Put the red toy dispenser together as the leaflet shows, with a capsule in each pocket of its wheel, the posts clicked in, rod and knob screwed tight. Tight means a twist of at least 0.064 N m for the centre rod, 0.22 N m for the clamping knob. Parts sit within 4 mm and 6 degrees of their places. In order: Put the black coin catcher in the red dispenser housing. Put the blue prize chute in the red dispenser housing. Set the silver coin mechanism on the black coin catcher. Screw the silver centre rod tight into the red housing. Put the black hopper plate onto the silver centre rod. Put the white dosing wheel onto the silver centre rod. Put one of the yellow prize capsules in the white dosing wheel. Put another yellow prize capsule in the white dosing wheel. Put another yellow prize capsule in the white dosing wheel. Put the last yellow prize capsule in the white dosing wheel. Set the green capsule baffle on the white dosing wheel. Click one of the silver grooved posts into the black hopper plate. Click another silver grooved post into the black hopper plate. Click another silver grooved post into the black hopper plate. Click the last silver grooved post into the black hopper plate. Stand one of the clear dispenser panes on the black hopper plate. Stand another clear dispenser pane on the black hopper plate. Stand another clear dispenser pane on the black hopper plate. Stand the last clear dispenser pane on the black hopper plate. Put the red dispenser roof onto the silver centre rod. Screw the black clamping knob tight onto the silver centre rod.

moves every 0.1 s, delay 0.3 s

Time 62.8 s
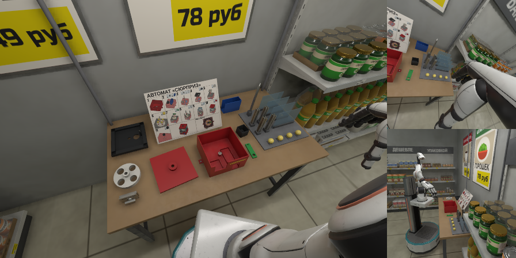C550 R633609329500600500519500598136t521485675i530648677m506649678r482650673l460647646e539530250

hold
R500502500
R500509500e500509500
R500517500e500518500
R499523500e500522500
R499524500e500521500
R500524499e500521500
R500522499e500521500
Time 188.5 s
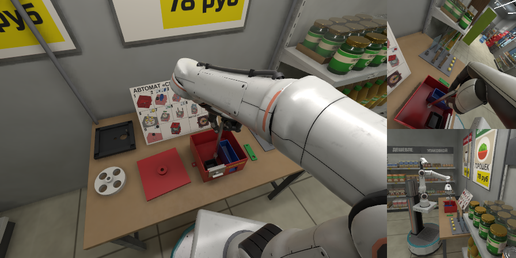C550 R527622355500600500593500538003t521549676i523584678m508562605r486557593l469555585e546530250

R499501501500553500500t500501500i500499500
R499501500499554501500t501508498i501493497m500500497r499500498l500500498
R499501500499555501500t502515496i503486495m501499495r499500496l501500496
R500501500499555501500t502518494i503482493m501500495r500500496l501501496
R500500500499554501500m500500495r500500496l501501496
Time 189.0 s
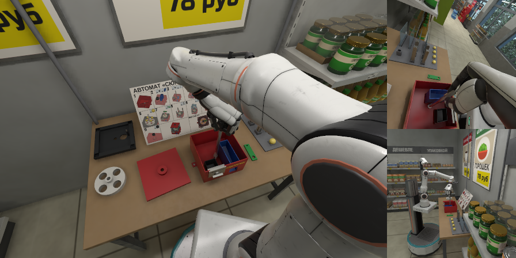C550 R527622355500600502593501462001t521550676i523581678m508562605r486557593l470555584e536532270

R500500501499554502500t505516495i502482494m500500496r500501496l501501496
R499500500499554502500t509516495i503483494m500500496r500501496
R498500500499550502500m500500496r500501496l500501497
R501500501500531501500m500500496r500501496l500501497
R503499501t510515496m500500496r500501496l500501497
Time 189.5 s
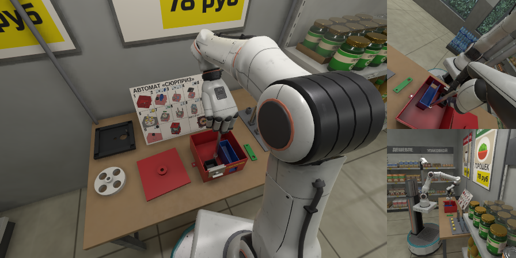C550 R526623355501600501514501401000t516553675i523579678m509562597r486558586l470557578e537537287

Rm500500496l500501497
Rt511515496m500501496r499502498l500501498
R501499499500500500500
hold
Rt512515495i501484494m500501499r500501499
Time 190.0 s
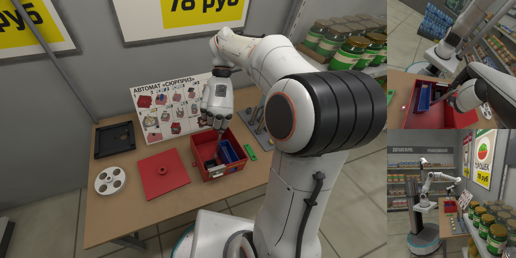C550 R526623355501600500486500401000t516554675i525579678m509563590r486559581l469559573e539537288

hold
R501499499500500500500
Rt512515495i502485494l500501500
hold
hold
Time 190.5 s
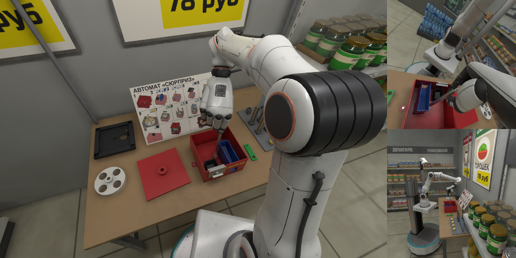C550 R525623355501600500486500401000t518554675i523578677m509564589r486561580l469559572e539538288

hold
R506499500501502500500t507512496i501490496
R507500500502501501500t502504499i500497499
R507500499502482501500t500499500i500500499
R506500499501459500500t501498500i500500499
R504500499501447499500t502498500i500500499
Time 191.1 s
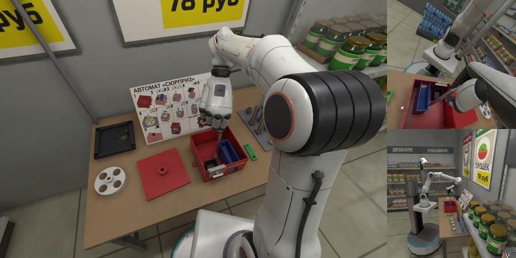C550 R525623355500600500484500401000t520554675i523578677m509564589r486561580l468560572e540537288

R503500499501443498500t502498500i500501500
R503499499501443498500t501497500
R502499499500442498500t501497500
R502498499500442498500t501499500
R502498499501442498500t502499502i500501501m500498512r500497510l501496509
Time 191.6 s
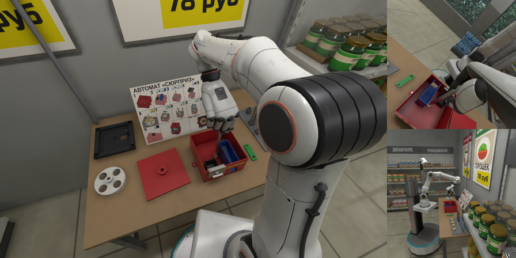C550 R527623355499600501562502422002t519550675i523583677m509564589r486561580l468560572e535534279

R502498499501443499500t501502501i499503501m499498517r500496514l502496512
R502498499501443499500t501503501
R501498499502464500500t500505500
R501498499502490500500t500502500i500498500m500500501l500500501
R500499500501519500500t501508497i502490497m500500498r500501498l500500499
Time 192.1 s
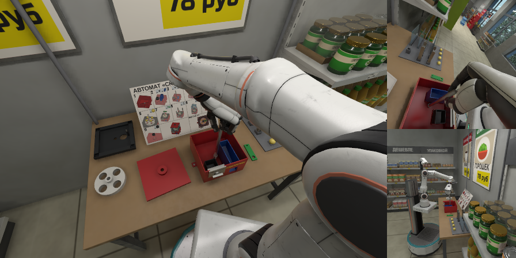C550 R527623355500600500598500518003t521549677i522585678m509562603r486557591l470556583e544530253

R500500500500542500500t502515494i503483494m500499495r500500496l500500496
R499501501499553500500t502519493i503482493r500500496l501501496
R499500501499554500500i502484494m500500495r500500496l501501496
R500500500499555500500t506517494m500500495r500500496l501501497
R500500501499554501500t508517495r500501496l501501497
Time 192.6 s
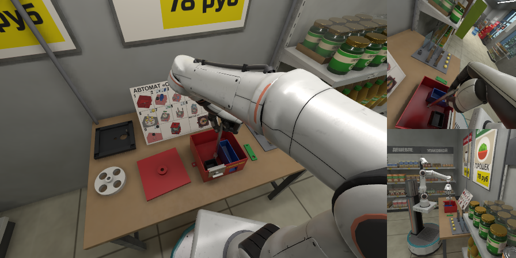C550 R527622355500600502600500497000t519552676i523581677m509562602r486557590l470556582e539531264

R500500502499554501500m500500496r500501496l500501497
R500500502499555502500t511516495m500500496r500501496l500501497
R501500502500554502500
R504499502500552501500t510514496i502485495m500500496r499501497l500501497
R505499502500535501500
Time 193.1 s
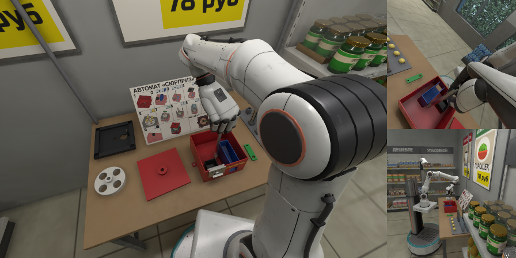C550 R526623354501600501547501412000t515555675i523580677m509562595r486558584l470558576e535536285

R505499501500514502500t512513496m500501497r499502498l500501498
R504499501501502501500t508513496m500502498
Rt508514495i503484494m500501498r500502499
R501499499500500500500
hold
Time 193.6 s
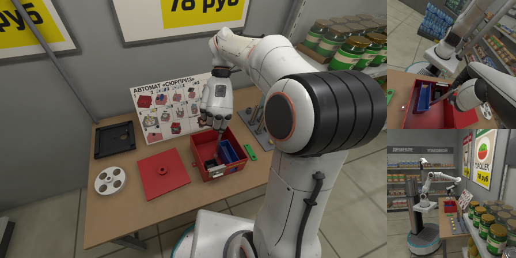C550 R526623355500600500486500401000t515558674i523578677m509563590r485559580l469559573e540537288

hold
hold
R501499499500500500500
hold
hold
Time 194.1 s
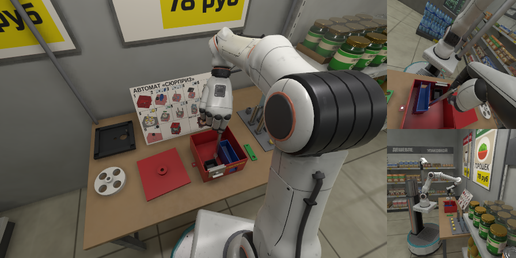C550 R525623354500600500485500401000t516558674i524577677m509564589r486561580l469560572e539537288

hold
hold
R506499500502502500500t506511497i502489496m500500501l500500501
R508499501502500500500t505502499i500497498m500497504r500498505l501498504
R508499501502480500500t504491502i498507501m500500508l502495506
R507499500501459500500t504487503i498510502m500499509r500497511l501497510
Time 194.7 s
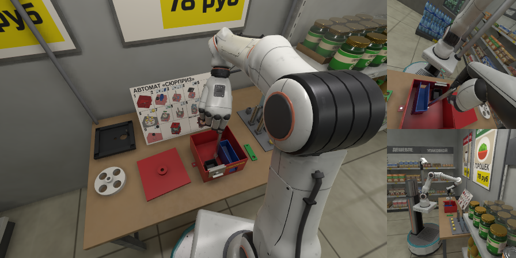C550 R525623354500600500483500401000t517559674i524576676m509564589r486561580l469560572e540537288

R506499499501448499500t505487503i499509502
R502500498500443499500t504491502m500500503r500499506
R501499498500442498500t501498500i500501500m500500503r500500503l500500502
R502499498501442498500m499500503
R502498498501443498500t499502499m499500503l501500501
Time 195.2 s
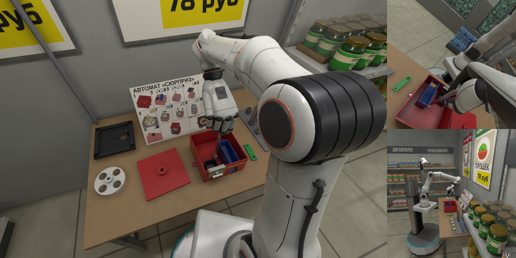C550 R527623355499600501553502415009t522545677i522588679m509562599r486557592l469556584e535536283

R502498499501443499500t499503500i500498500m500500504
R502498500501442499500t500505500i501494500m500500503
R502498499501443499500
R501498498501465499500t500505500i501494500
R501499499501491500500t500505500i500494500
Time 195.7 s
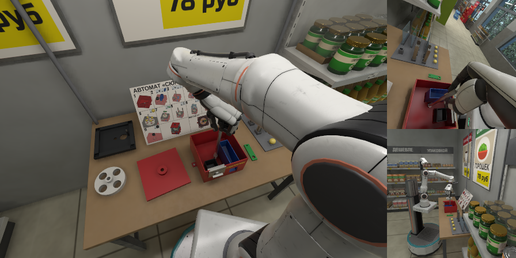C550 R527623355499600500600501509004t521548677i523585679m509562605r486557594l470556585e541530258

R500500500501520500500t500501499i500497499
R500500500501542500500t500508497i501490496m500500498r500500498l500500498
R499500500500552500500t502517494i503484493m500500495r500500496l500500496
R499500500499555501500t503520493i503480492r500500496l501500496
R499500500499555501500t506520494m500500495r500500496l501501496
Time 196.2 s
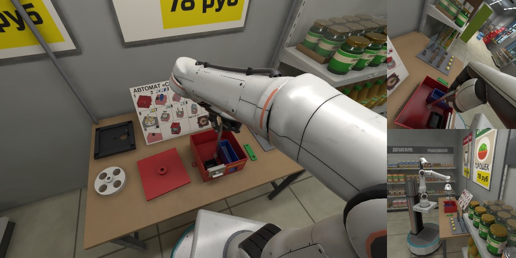C550 R527622355500600502600500507000t520550676i523581679m509562605r486557593l470556584e541530258

R499500500499555501500t508519494m500500496r500500496l501501496
R499500501499555501500m500500496r500501496
R500500501499555502500t511518494m500500496r500501496l500501497
R499499501499554502500m500500496r500501496l500501497
R500499502499553502500t514517495m500500496r500501496l500501497
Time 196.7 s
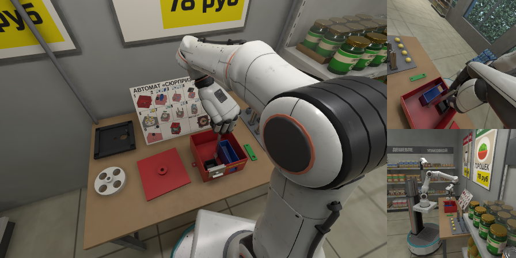C550 R527623355501600502556501417000t514553675i523579678m509562597r486557586l470557578e535535282

R503499503500536502500t511515495m500500496r499501497l500501497
R504498502501514502500m500501496r499501498
R504498501t507514496r499502498l500501498
hold
R501499499500500500500
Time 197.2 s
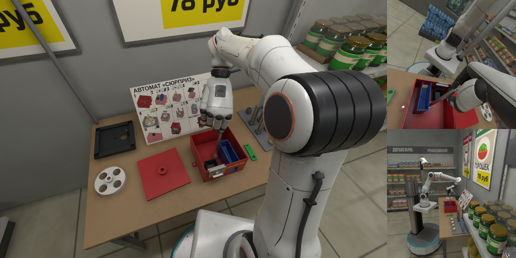C550 R526623355500600500486500401000t516557674i523578677m509563591r486558581l469559573e539537288

Rr500502499
hold
hold
R501499499500500500500
hold
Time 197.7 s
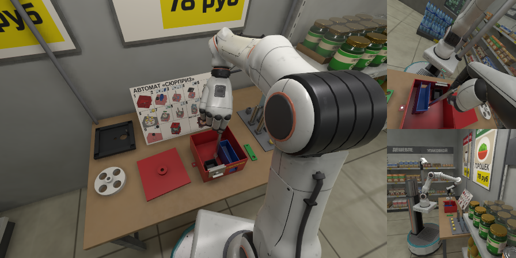C550 R525623354500600500486500401000t517557675i523576677m509563590r486561579l469559572e539537288

hold
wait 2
R506499501501500500500t505510496i502488496r500500501l500500501
R509498502502500500500t504498499i500501499m500501504r500498505l501498503
Rt504483501i499516501m500499506r500496511l500499506
R507499501501498499500t504477503i498521502m500498513r500498507l500498507
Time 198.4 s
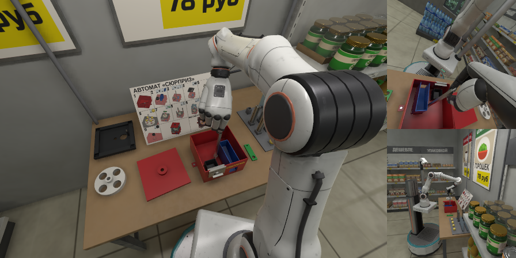C550 R525623354500600499485499401000t517559674i524575677m509563589r486561580l469559572e539537288

R505498500501495500500t504479503i498520502r500499504
R501497499501491500500t501491501i499509500m499500507r500500503
R500494499500484500500t501498500i500501500m500500503l501500502
R500493499500480500500t500501500i500499500m500500502r500500503l501500502
R500494499500483499500t500501500r500500503l501500502
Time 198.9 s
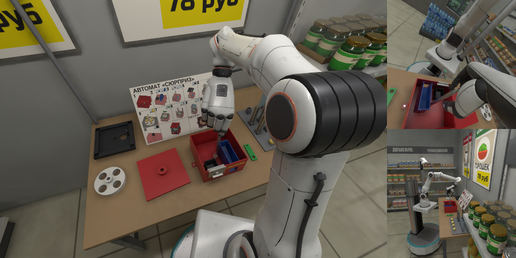C550 R527622355500600501493501400025t521534677i522599678m509562603r486558590l469557580e539537287

R500496499500488499500l501500502
R501498499
Rl500499501
Rt500501500l500499501
hold
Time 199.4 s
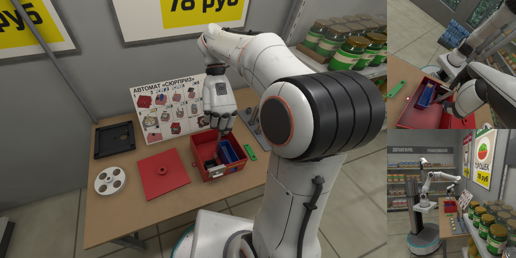C550 R526620355500600501519501402023t522535677i522598679m509561605r486558594l470557583e537537286

hold
Rt499495501i500507501m500500506
Rt499479503i500524503m498507531
Rt500466502i505534502m498537560
Rt500458497i510538496m498567559
Rt501469495i508524495m502575534
Rt500483497i506513497
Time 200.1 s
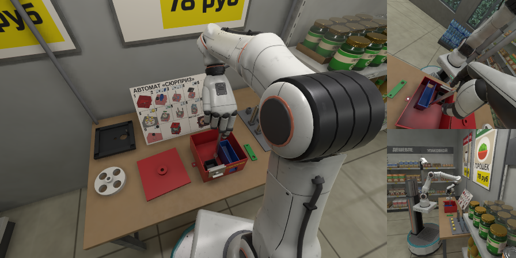C550 R526620355500600501519501402062t521515680i524624682m507571644r486558594l470556584e537537286

Rm502522501
Ri502504499
Rm500503500
R500499499500499500500t500507502i500494502m500498500
R497499499500496500500t500512502i500488501m500492500
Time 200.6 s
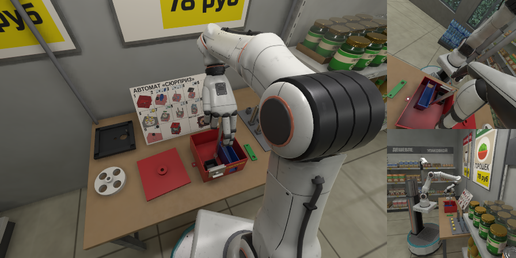C550 R526620355500600501519501402136t521484675i533649677m509648678r486557594l470556584e537537286

R491500500500493500500t500512501i500487501m500489500
R483502501500487500500t500511500i500491499m500489500
R475504501500481500500t500509500i500490500m500489500
R470505501500477500500t500510500i500490500m500488500
R469506501501476500500t500510500i500489500m500488500
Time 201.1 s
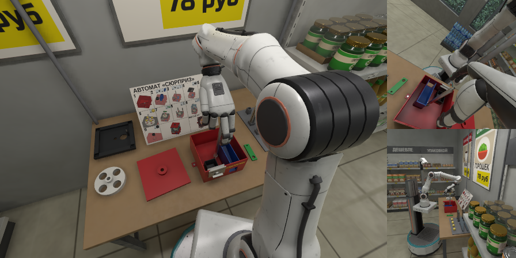C550 R522620356500600501530501405116t521499677i533634678m509637678r486557594l470556584e535537287

R468508501501476500500t500510500i500490500m500488500
R468508501500476500500t500509500i500489500m500488500
R469508501500476500500t500509500i500489500m500488500
R469508501501476501500t500509500i500488500m500488500
R469509501501476501500t500509500i500495500m500495500
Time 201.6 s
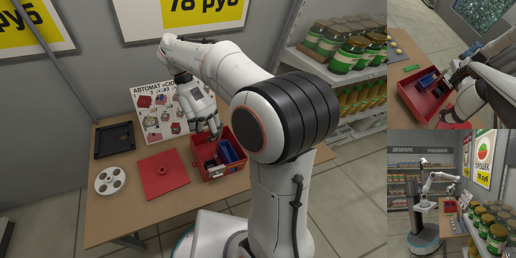C550 R504625357500600500569500428081t521514677i533616678m509618678r486558594l470556584e526539287

R469509501500476501500t500509500i500496500m500495500
R469509501500476501500t500502499i500496499m500497499r500500499
R469509501501476501500t500500499i500498500m500498500r500499500
R469509501501476501500t500501500i500499500m500499500
R469509501501476501500t501510499i500496499m500496499r500500498l501500498
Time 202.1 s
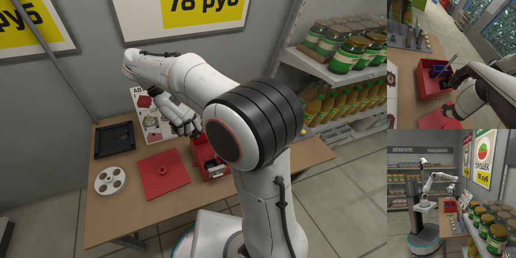C550 R487630358500600500594500466056t521527677i533604678m509605678r486557594l470556584e517541286

R469509502501476501500t500502500i500501500m500499500r500501500l501500500
R470509502501476501500i500502500r500500501l500500501
R470509502501475501500r500500501
R470509501501476501500
R470509502501476501500
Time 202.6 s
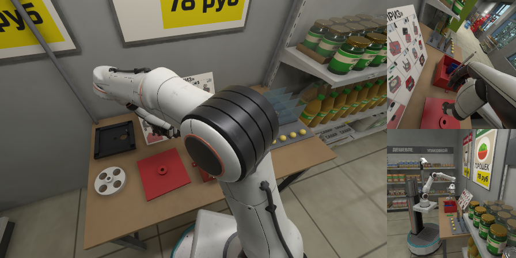C550 R469636359501600500599499513052t522530676i533604678m509603678r486557594l470555584e511543283

R470509502501476502500
R469509502501476502500
R470509502501476501500
R469510502500475501500
R470510502500476502500
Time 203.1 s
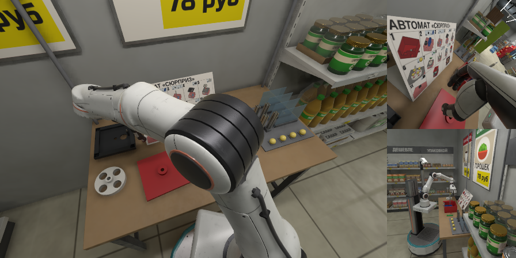C550 R451641360501600500583499556054t521528676i533604678m509604678r486557594l470555585e506543280

R470510502501476502500
R470510502501476502500
R470510502501476502500
R471510502501476502500
R470510502501476502500
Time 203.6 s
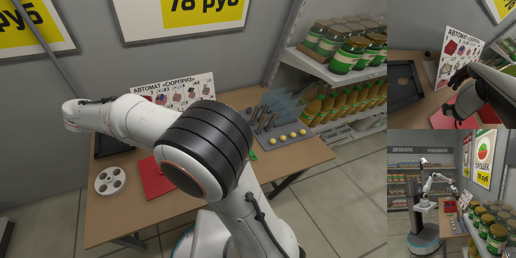C550 R434648361501600500548500588054t521528676i533604678m509604678r486557594l470555585e503544278

R470510503500476502500
R470510503500476502500
R471510503501476502500
R472510503501477502500
R474511503500478502500
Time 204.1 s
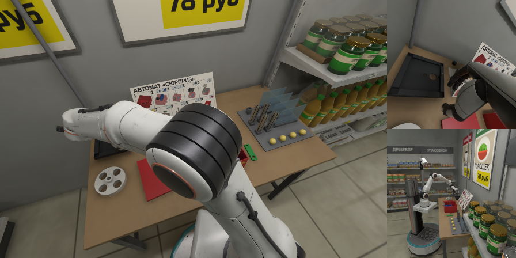C550 R414654362501600500499500600054t521528676i533604678m509604678r486557594l470555585e500547279

R481508503500484502500
R489505503500490502500
R496501502500495502500
hold
hold
